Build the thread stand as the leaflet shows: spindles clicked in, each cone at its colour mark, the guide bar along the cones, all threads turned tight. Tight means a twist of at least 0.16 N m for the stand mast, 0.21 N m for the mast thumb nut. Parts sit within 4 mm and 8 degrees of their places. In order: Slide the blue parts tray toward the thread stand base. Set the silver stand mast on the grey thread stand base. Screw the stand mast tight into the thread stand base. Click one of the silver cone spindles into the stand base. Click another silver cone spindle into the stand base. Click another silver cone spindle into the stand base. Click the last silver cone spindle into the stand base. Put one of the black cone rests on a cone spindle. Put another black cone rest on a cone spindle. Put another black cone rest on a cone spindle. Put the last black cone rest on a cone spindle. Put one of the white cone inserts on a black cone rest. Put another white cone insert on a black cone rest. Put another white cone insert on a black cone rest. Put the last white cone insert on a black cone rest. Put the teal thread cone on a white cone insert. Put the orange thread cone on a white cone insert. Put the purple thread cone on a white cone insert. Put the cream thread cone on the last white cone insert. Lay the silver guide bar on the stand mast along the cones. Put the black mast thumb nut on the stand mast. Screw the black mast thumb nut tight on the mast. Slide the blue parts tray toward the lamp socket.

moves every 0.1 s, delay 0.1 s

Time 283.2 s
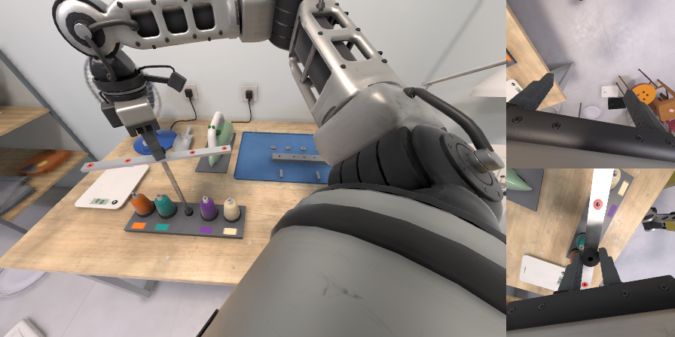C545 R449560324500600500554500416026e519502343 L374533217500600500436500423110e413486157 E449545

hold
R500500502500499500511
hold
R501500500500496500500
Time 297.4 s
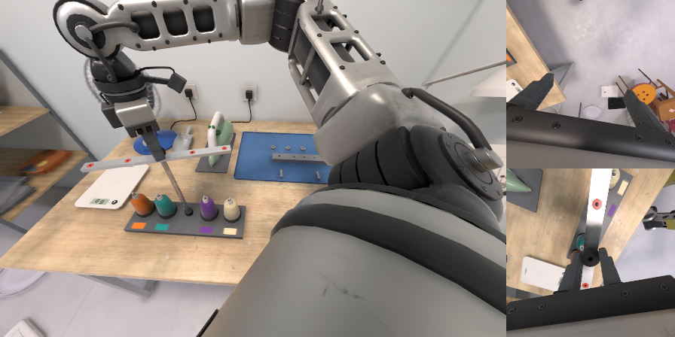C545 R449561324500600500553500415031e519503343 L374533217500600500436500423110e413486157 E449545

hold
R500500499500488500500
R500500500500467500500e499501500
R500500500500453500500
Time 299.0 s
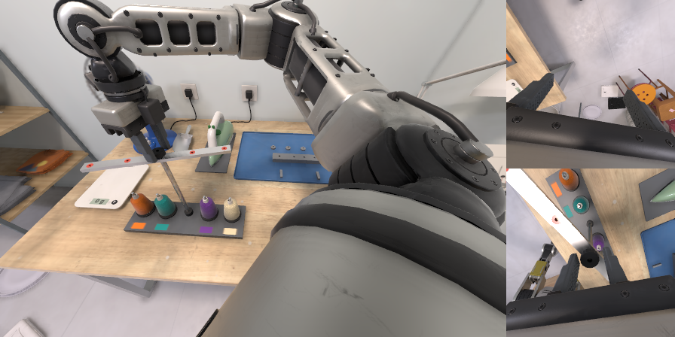C545 R449561324500600500518500598037e518511345 L374533217500600500436500423110e413486157 E449545

R499500500500448500500
R500500500500448500500
R500500500500448500500
R500500500500448500500e499502500
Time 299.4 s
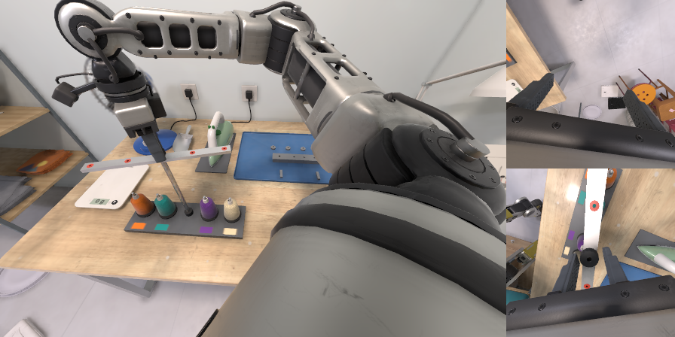C545 R449561324500600500442500582037e518514346 L374533217500600500436500423110e413486157 E449545

R500500500500448500500
R500500500500448500500
R500500500500448499500
R500500500500448499500
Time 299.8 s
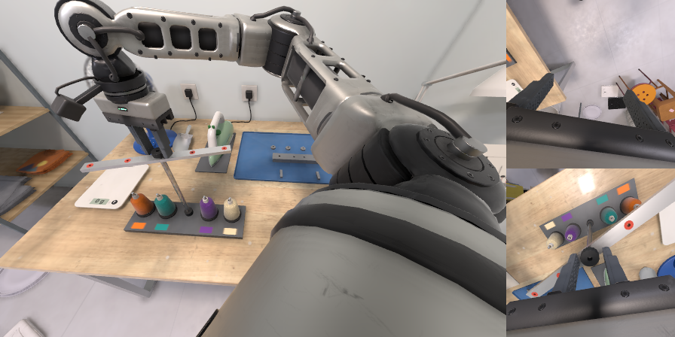C545 R449561324500600500401500516037e517515346 L374533217500600500436500423110e413486157 E449545

R500500499500448500500
R500501500500448500500e500500500
R500500500500449500500
R500499500499460500500
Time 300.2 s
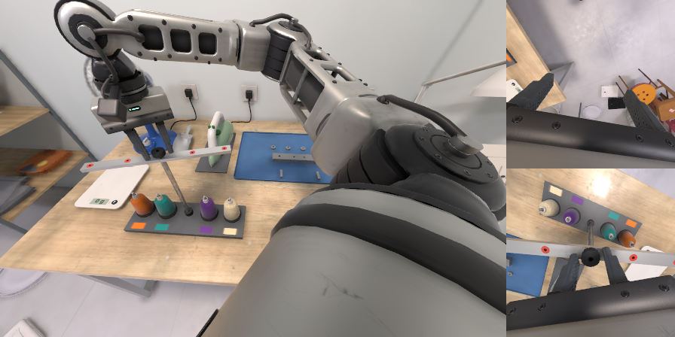C545 R449561324500600500419500441037e517517346 L374533217500600500436500423110e413486157 E449545

R500500500500481500500
hold
R500501500500500500500
R500500500500500500462
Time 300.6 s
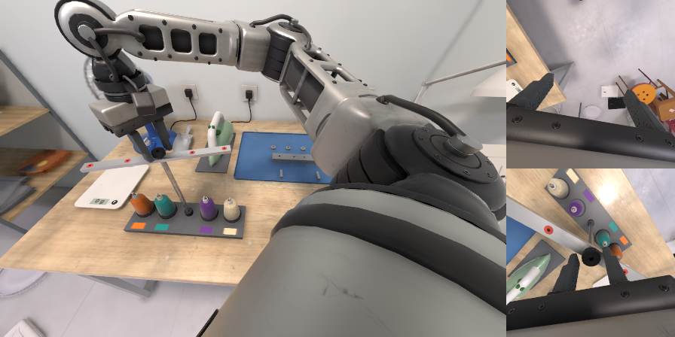C545 R449561324500600500445500416037e517517346 L374533217500600500436500423110e413486157 E449545

hold
hold
hold
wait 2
R501500501500522500500
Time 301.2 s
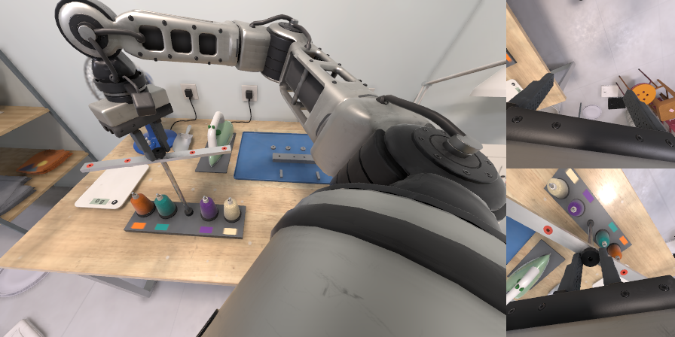C545 R449561324500600500446500416027e517517346 L374533217500600500436500423110e413486157 E449545

R501500501500544500500
R500500500500552499500
R500500500500552500500
R500500500500552500500e501493499
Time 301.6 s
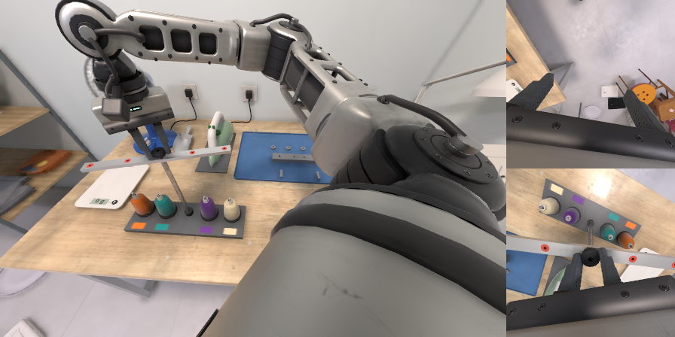C545 R449561324500600500411500455027e517517346 L374533217500600500436500423110e413486157 E449545

R500500500500552500500
R500500500500552500500
R500500500500552500500
R500500500500552500500
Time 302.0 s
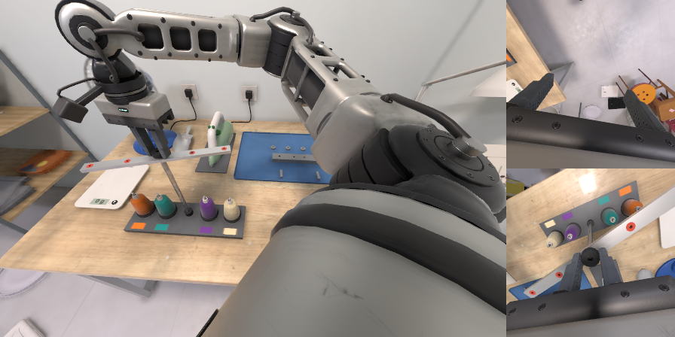C545 R449561324500600500405500531027e517515346 L374533217500600500436500423110e413486157 E449545

R500500500500552500500e501494499
R499500500500552500500
R499500501500552500500
R499500501500552500500
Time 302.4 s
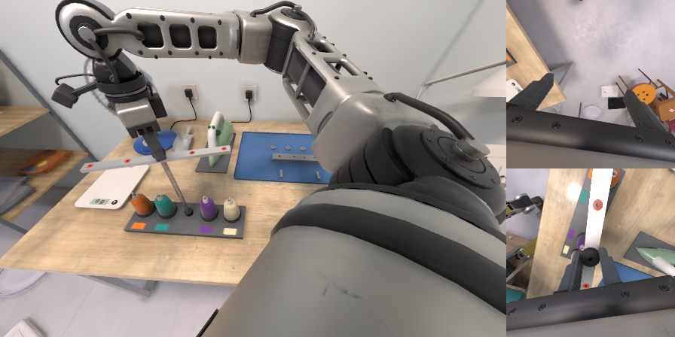C545 R449561324500600500456500590027e518513346 L374533217500600500436500423110e413486157 E449545

R499500501500552500500e500493498
R499500501500552500500
R499500501500552500500
R499500501500552500500
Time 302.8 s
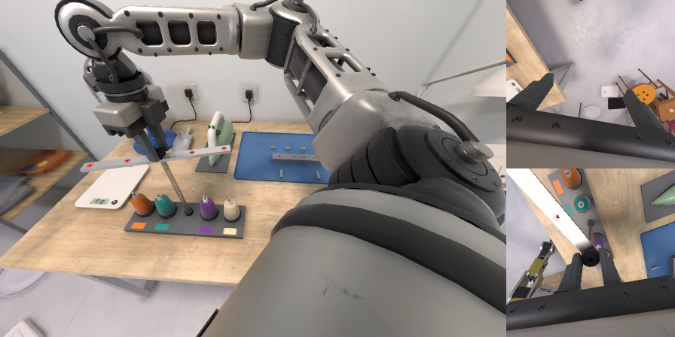C545 R449561324500600500532500595027e518510345 L374533217500600500436500423110e413486157 E449545

R499500502500552500500
R499500502500552500500e501492498
R499500502501552500500
R499500502501553500500
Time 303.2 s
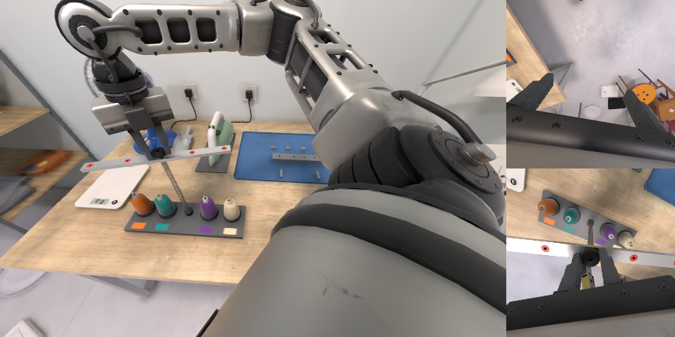C545 R449561324500600499590500544027e518508345 L374533217500600500436500423110e413486157 E449545

R500500502501553500500
R500500502500553500500
R500500502500553500500
R500500500500552500500e500491497
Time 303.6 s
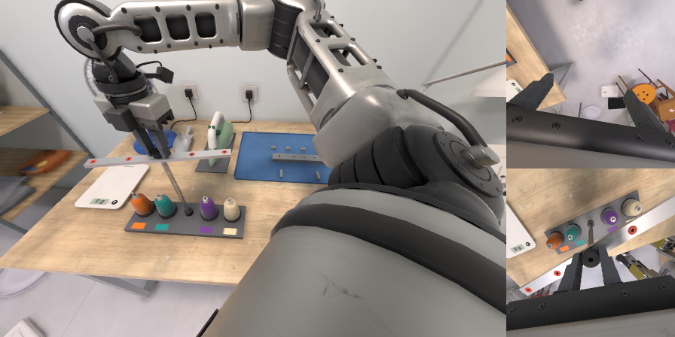C545 R449561324500600500594500467027e519506344 L374533217500600500436500423110e413486157 E449545

R499500500500549500500
R499500500500531500500
R499500501500512500500
hold
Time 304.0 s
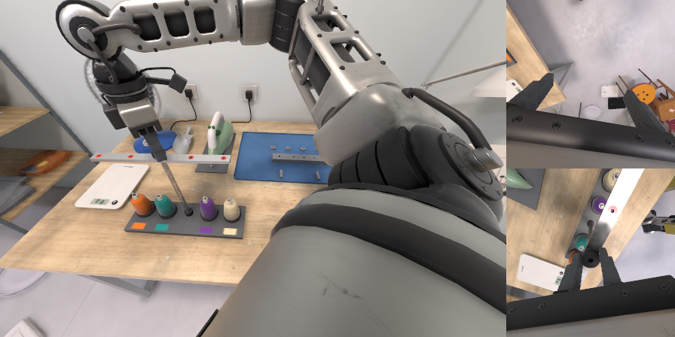C545 R449561324500600500556500417027e519503343 L374533217500600500436500423110e413486157 E449545

hold
R499500501500501500511
hold
hold
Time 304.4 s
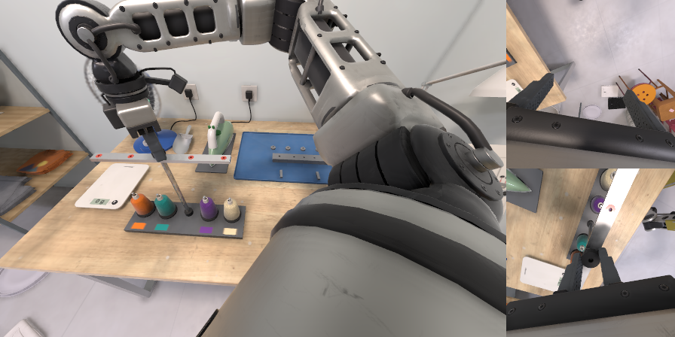C545 R449561324500600500554500416028e519503343 L374533217500600500436500423110e413486157 E449545

hold
hold
hold
R500488500
R500476500
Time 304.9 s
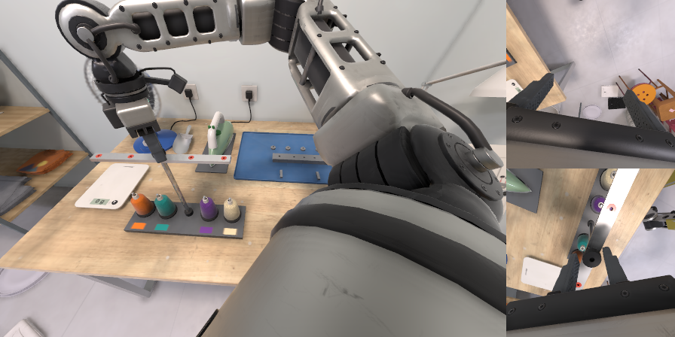C545 R449561324500600500553499415038e519503343 L374533217500600500436500423110e413486157 E449545

R501475501500499500500
R503483505500497500500
R506498513500495500500
R510514520500492500497
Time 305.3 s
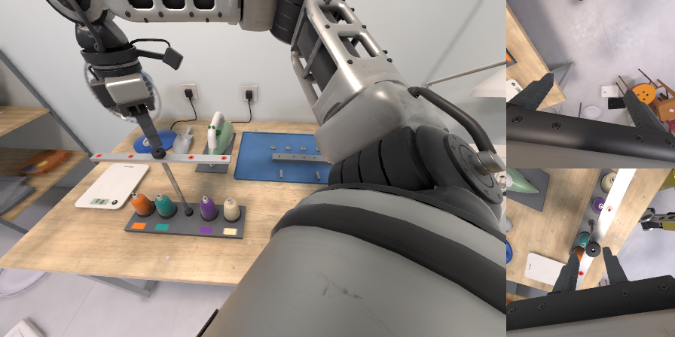C545 R450552326500600500556500417038e520500342 L374533217500600500436500423110e413486157 E449545

R514526528500490500500
R517532533500488500497
R518534535500487500500
R518534535501486500500
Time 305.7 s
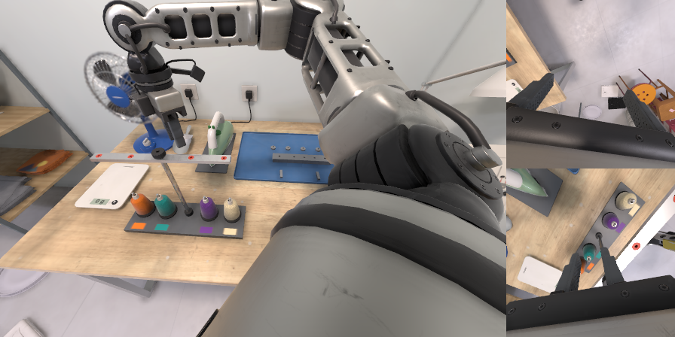C545 R457563339500600499568499427032e527507346 L374533217500600500436500423110e413486157 E449545

R517534535501486500500
R517534535500487500496e516513503
R518534535500487500500e515512502
R518533535500486500500e511517503
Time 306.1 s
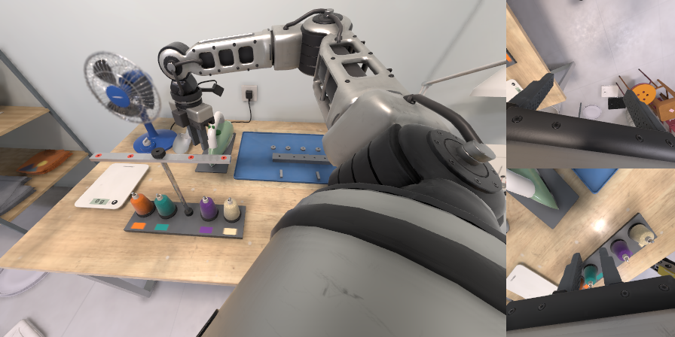C545 R464578354500600500582500443028e535514348 L374533217500600500436500423110e413486157 E449545

R518534535500486500500e510516502
R517534536501487500496 Le502497501
R517533535501487500500
R518533535500487500500
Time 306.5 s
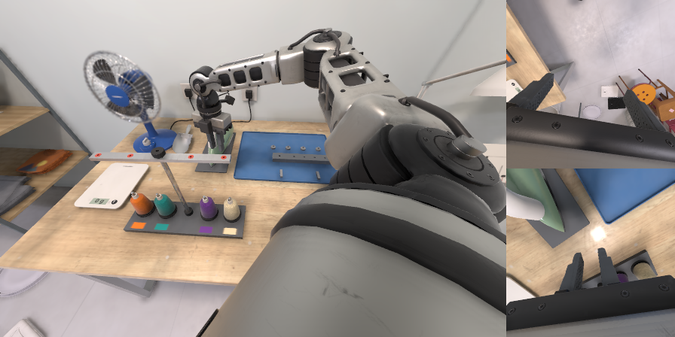C545 R472593370501600500592499461024e539521349 L374533217500600500437500423110e413486157 E449545

R518534535500486500500
R517534535501486501496
R516533534501487501500
R515531530501488500500
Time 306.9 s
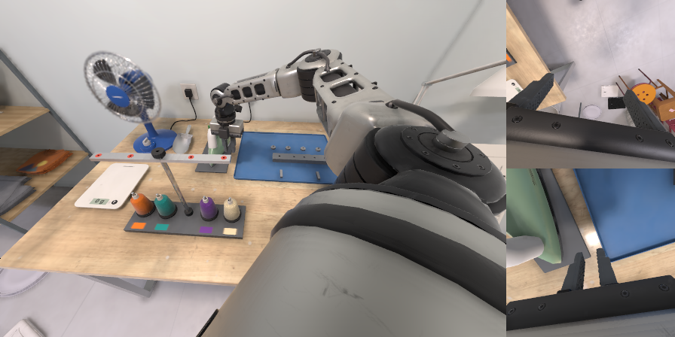C545 R480609385500600500598500480020e538528349 L374533217500600500436500423110e413485157 E449545

R509527520501491500500
R504521510500494500500
R501511504
R500503501
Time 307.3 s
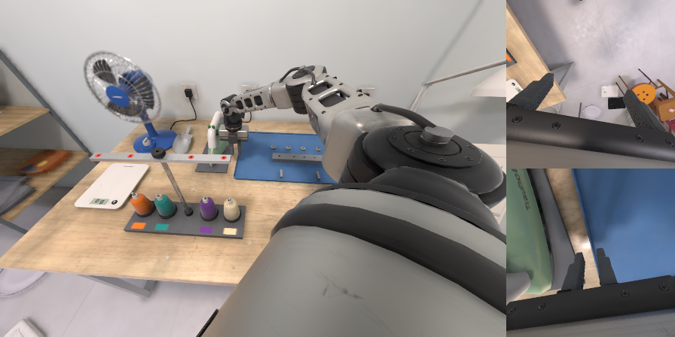C545 R484619393501600499600499493020e534535349 L374533217500600500436500423110e413485157 E449545

hold
hold
R502508500
R504515500
R502517499
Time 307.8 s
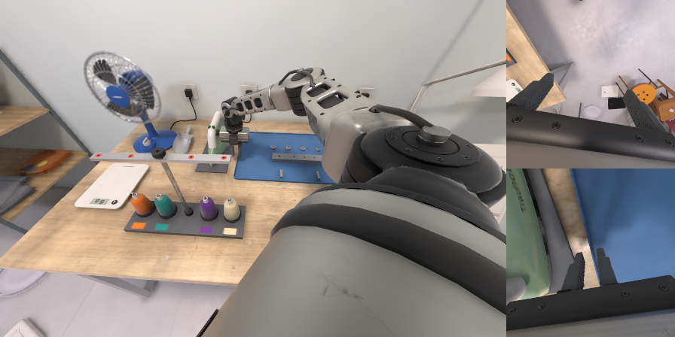C545 R485622393501600500600499492020e533536349 L374533217500600500436500423110e413485157 E449545

R500515499
R500509500
hold
hold
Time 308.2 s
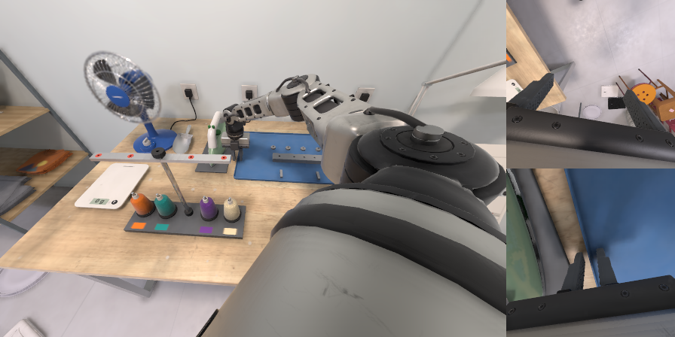C545 R485627393500600500600500492020e532540349 L374533217500600500436500423110e413485157 E449545

R500500500500500500480
hold
hold
hold
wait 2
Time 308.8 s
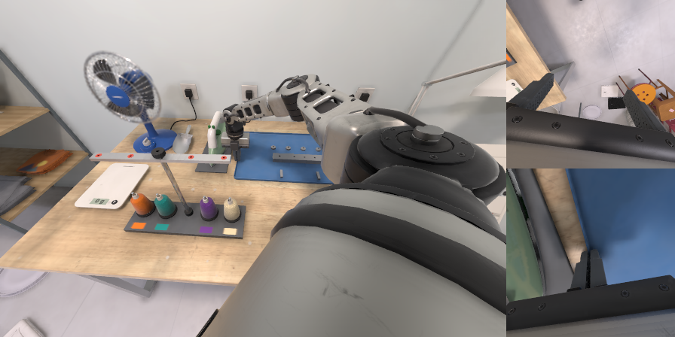C545 R485627393500600500600500492003e532540349 L374533217500600500436500423110e413485157 E449545

hold
hold
R501500501
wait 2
R505499501
R510499502
R515499503
R517499503
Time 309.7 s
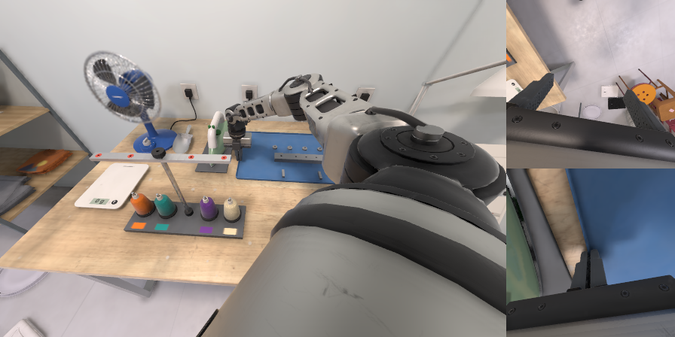C545 R488627393500600500600500492003e533539349 L374533217500600500436500423110e413485157 E449545

R522499503
R526499504
R528499505
R529499504
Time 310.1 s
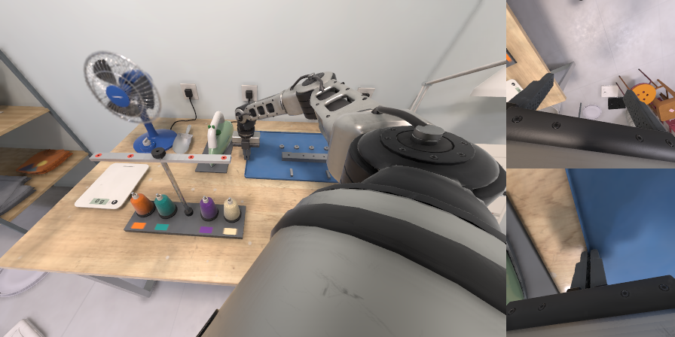C545 R497627395500600500600500493003e540538349 L374533217500600500436500423110e413485157 E449545

R529499504
R529499504
R528499504
R528499504
